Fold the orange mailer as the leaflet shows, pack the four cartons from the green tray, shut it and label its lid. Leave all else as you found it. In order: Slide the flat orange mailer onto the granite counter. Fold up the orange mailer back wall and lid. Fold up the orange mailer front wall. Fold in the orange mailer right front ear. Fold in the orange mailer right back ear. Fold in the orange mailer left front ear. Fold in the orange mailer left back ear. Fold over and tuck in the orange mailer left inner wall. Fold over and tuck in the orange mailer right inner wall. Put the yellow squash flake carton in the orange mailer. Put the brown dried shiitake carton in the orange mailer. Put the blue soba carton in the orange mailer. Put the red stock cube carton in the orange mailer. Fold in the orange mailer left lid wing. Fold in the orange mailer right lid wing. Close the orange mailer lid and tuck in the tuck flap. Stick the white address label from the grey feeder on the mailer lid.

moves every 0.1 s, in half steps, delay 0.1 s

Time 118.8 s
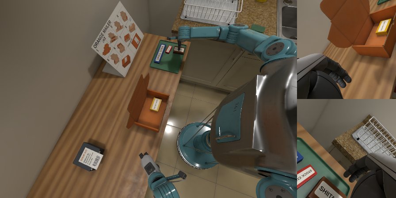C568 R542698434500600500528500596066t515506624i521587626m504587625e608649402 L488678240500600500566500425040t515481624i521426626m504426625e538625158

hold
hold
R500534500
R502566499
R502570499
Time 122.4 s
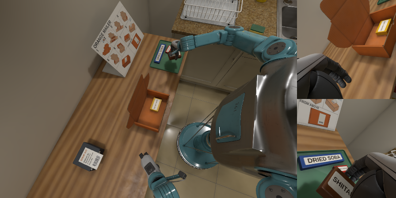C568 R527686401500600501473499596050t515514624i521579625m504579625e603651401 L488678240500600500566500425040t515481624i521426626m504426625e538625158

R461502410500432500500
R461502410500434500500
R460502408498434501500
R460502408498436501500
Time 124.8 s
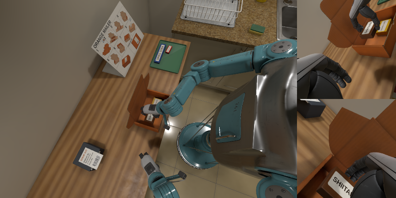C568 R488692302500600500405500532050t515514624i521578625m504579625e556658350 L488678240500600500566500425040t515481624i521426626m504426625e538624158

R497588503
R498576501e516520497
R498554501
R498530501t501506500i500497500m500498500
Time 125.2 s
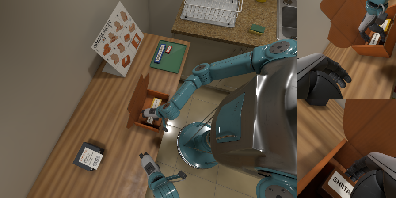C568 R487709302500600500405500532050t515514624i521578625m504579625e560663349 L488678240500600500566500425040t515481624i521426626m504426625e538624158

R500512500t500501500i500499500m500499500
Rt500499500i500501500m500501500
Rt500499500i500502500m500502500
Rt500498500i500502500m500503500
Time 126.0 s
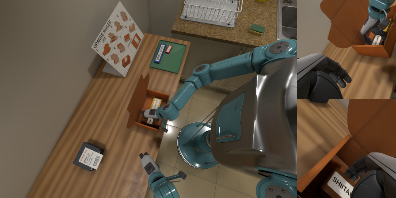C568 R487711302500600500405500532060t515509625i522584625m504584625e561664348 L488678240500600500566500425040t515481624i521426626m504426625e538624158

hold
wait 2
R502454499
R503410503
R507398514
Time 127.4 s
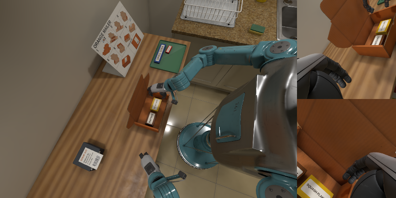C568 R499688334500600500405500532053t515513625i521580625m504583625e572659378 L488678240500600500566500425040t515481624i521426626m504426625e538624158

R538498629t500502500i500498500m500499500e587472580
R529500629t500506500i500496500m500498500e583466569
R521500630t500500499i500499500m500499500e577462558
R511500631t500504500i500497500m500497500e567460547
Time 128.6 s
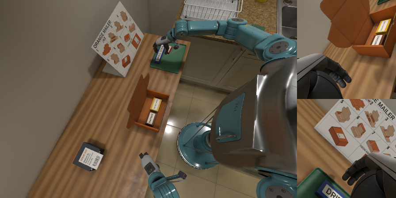C568 R507689412500600499405500533048t515516624i521578625m504578625e602643404 L488678240500600500566500425040t515481624i521426626m504426625e538624158

R494536563
R496522533502500499500
R499508511
hold
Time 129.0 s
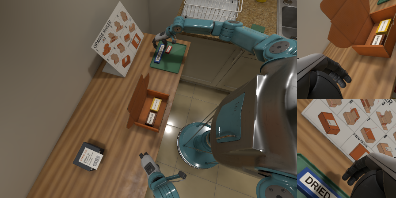C568 R505697429500600499405500533048t515516624i521578625m504578625e598644403 L488678240500600500566500425040t515481624i521426626m504426625e538624158

hold
R502532499
R501562497
R501562497
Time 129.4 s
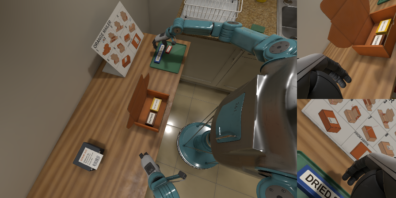C568 R506701429500600500405500532048t515516624i521578625m504578625e597645402 L488678240500600500566500425040t515481624i521426626m504426625e538624158

R499542498
R500530500
R500526500
R500516500
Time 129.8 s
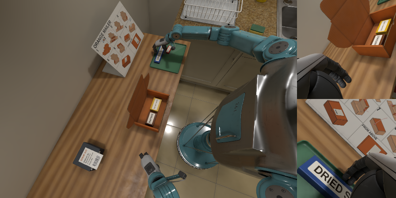C568 R505710429500600500405500532048t515516624i521578625m504578625e596649400 L488678240500600500566500425040t515481624i521426626m504426625e538624158

hold
hold
Rt500503500i500497500m500498500
Rt500505500i500495500m500495500
Rt500505500
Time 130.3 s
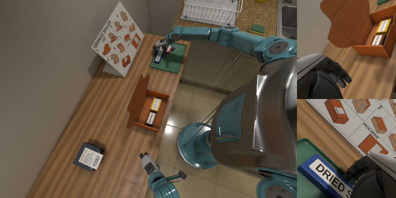C568 R506711429500600500405500533044t515517624i521577625m504576625e596650399 L488678240500600500566500425040t515481624i521426626m504426625e538624158

Rt500505500i500495500m500495500
Rt500499500i500498500m500501500
Rt500503500m500499500
Rt500508498i500496499m500498499
Rt501512498i500494499m500496499
hold
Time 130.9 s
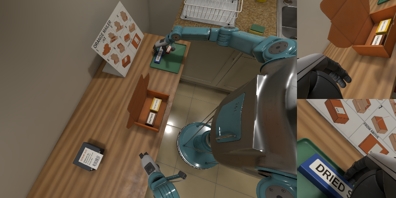C568 R506711429500600500405500533038t515520624i521573625m504573625e595650399 L488678240500600500566500425040t515481624i521426626m504426625e538624158

Ri500493499m500496499
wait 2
R500470494m500496499
R501440485e520474521
R504416469
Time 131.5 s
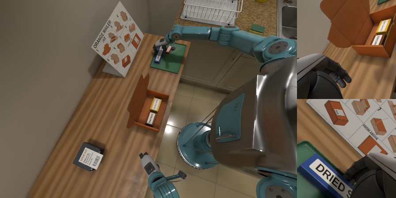C568 R505708428500600500405500532037t515520624i521572625m504573625e596649400 L488678240500600500566500425040t515481624i521426626m504426625e538624158

R506410449
R506418430
R507434415
R507458396
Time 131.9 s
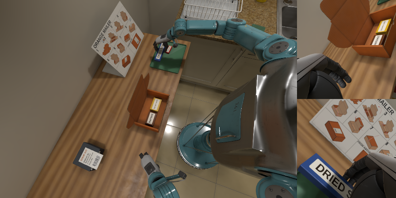C568 R507691417500600500405500533037t515520624i521572625m504573625e602643404 L488678240500600500566500425040t515481624i521426626m504426625e538625158

R508480381
R511496372
R509502366
R507502365
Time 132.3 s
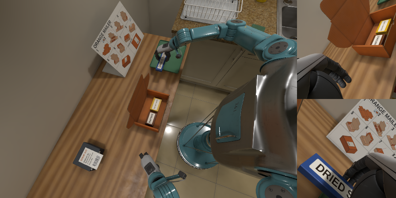C568 R509687392500600501406500533037t515520624i521572625m504573625e603644404 L488678240500600500566500425040t515481624i521426626m504426625e538625158

R502504364e454532471
R493504367e440532461
R483504369500498500500
R473502370
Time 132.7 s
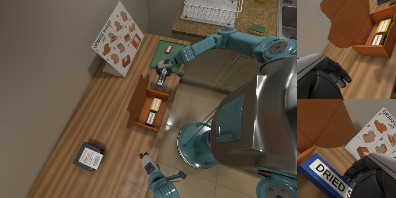C568 R508688364500600500405500533037t515520624i521572625m504573625e594651398 L488678240500600500566500425040t515481624i521426626m504426625e538624158

R464502371
R459504373
R454504372e415514411
R452504373e419504405
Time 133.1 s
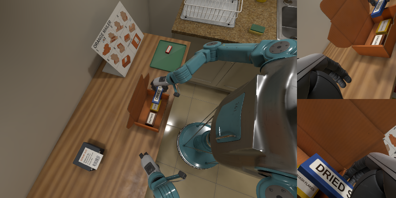C568 R501688337500600500405500532037t515520624i521572625m504573625e576659382 L488678240500600500566500425040t515481624i521426626m504426625e538624158

R454502378e429500404
R467500410
R482500447498498501500
R493500479
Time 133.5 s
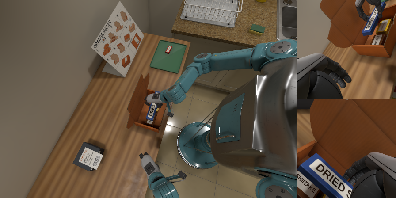C568 R492689315500600501405500532037t515520624i522572625m504573625e562659363 L488678240500600500566500425040t515481624i521426626m504426625e538625158

R498500494
hold
hold
R498538501
R496574501500502500500
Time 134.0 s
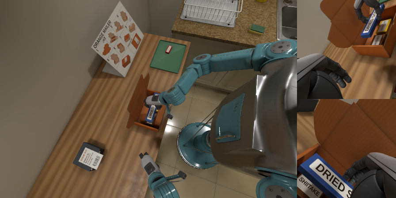C568 R492689313500600500405500531037t515520624i522572625m504573625e560659361 L488678240500600500566500425040t515481624i521426626m504426625e538625158

R497576503
R498554501
R500536500
R500524500t500508499i499495499m500497500
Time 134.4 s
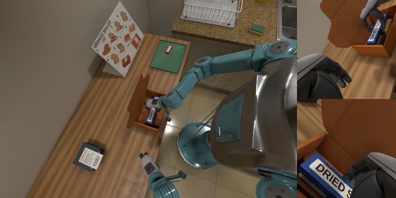C568 R491703313500600500405500532037t515520624i522572625m504573625e564664359 L488678240500600500566500425040t515481624i521426626m504426625e538625158

R500512500t500503500i500498500m500499500
Rt500499500i500501500m500501500
Rt500499500i500501500m500502500
Rt500498500i500502500m500502500
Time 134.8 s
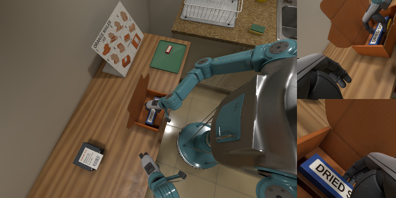C568 R491706313500600500405500532040t515519625i521574626m504574625e565665359 L488678240500600500566500425040t515481624i521426626m504426625e538625158

Rt500498500i500502500m500503500
Rt500496500i500505500m500504500
hold
Rm500502500
hold
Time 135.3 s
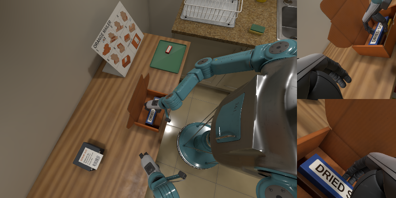C568 R491706313500600500405500532048t515515625i521578626m504578626e565665359 L488678240500600500566500425040t515481624i521426626m504426625e538625158

hold
hold
R503458503e489482512
R508418510t500501500
R515412533
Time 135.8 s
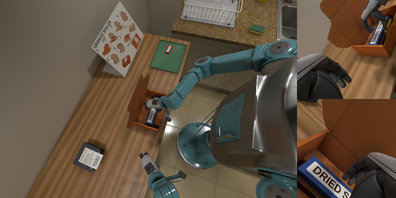C568 R491700314499600500405500532050t515514625i521579625m504579626e564664360 L488678240500600500566500425040t515481624i521426626m504426625e538625158

R526436557m500499500
R534462588t500501500i500499500
R542484610t500502500i500497500m500498500e558488590
R546494624t500505500
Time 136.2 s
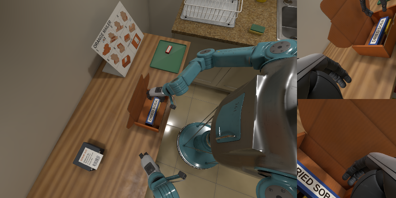C568 R497688328500600500405500532048t515515625i521579626m504578626e567660370 L488678240500600500566500425040t515481624i521426626m504426625e538624158

R548498627t500502500m500498500
R546498628t500503500i500498500
R543498627t500499500i500499500
R538498629500504500500e586460568
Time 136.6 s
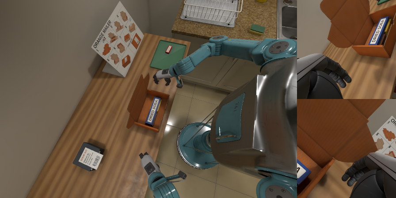C568 R507688354500600500405500532042t515519625i521576626m504576626e584656390 L488678240500600500566500425040t515481624i521426626m504426625e538624158

R534500630500506500500t500499500e583454558
R528500632501506497500e575454546
R524500633500506500500e567454536
R522500634500508500500
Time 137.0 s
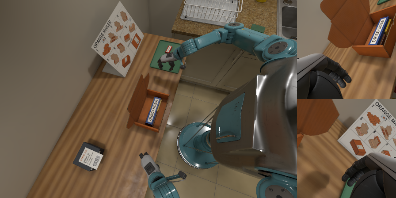C568 R513687378500600500406500535043t515518625i521575626m504576626e602647402 L488678240500600500566500425040t515481624i521426626m504426625e538624158

R521500635500510500500
R520502633500508500500
R519506631500508500500
R519516624502506499500
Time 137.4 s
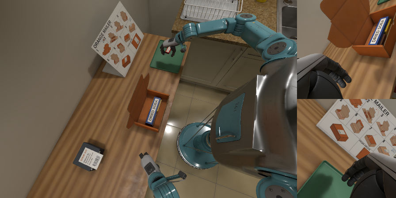C568 R518688410500600499409500541043t515518625i521575626m504576626e613639407 L488678240500600500566500425040t515481624i521426626m504426625e538624158

R518528614502506499500
R517542604
R514548590
R508534554
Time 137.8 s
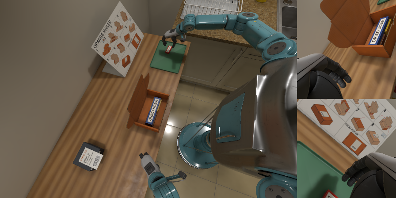C568 R522694433500600500410501544043t515518625i521575626m504576626e614638408 L488678240500600500566500425040t515481624i521426626m504426625e538624158

R502514518
hold
hold
R500534500
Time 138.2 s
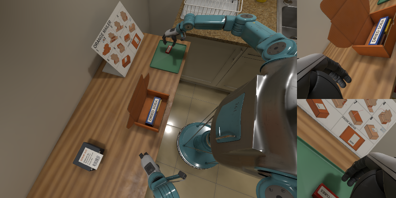C568 R522697438500600500410500544043t515518625i521575626m504576626e613640407 L488678240500600500566500425040t515481624i521426626m504426625e538624158

R500566500
R499572498
R500552500
R502530499
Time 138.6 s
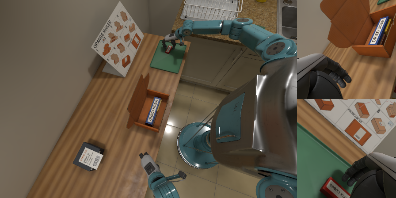C568 R522709438500600500410501544043t515518625i521575626m504576626e611644405 L488678240500600500566500425040t515481624i521426626m504426625e538625158

hold
hold
Rt500503500i500497500m500497500
Rt500506500i500495500m500495500
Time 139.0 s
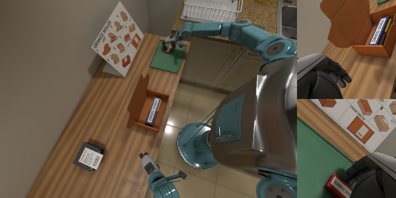C568 R523711438500600500410500544043t515518625i521575626m504576626e611646404 L488678240500600500566500425040t515481624i521426626m504426625e538624158

Ri500495500m500495500
Rt500505500i500495500m500494500
Rt500505500i500494500m500494500
Rt500505500i500494500m500494500
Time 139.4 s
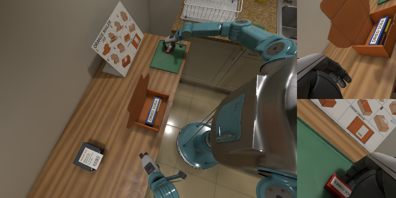C568 R523711438500600500410500544030t515524625i521569626m504569626e611646404 L488678240500600500566500425040t515481624i521426626m504426625e538625158

Rt500500499i500497500m500497500
Rt500505499i500498499m500499499
Rt500510498i500496499m500499499
Rt501513497i500494498m500498498
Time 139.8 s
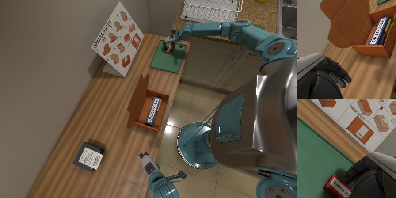C568 R523711438500600500410500544027t515525625i521566626m504567626e611646404 L488678240500600500566500425040t515481624i521426626m504426625e538625158

Rt501511497m500497498
Rt501511498i499492498m500495499
hold
hold
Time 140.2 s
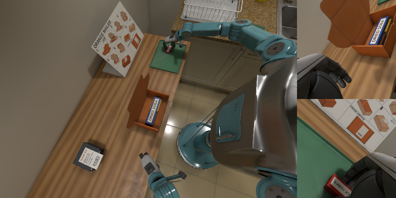C568 R523711438500600500410500544025t515526624i521566625m504567625e611646404 L488678240500600500566500425040t515481624i521426626m504426625e538625158

hold
hold
R498470494
R497440484e515468514
R495418468
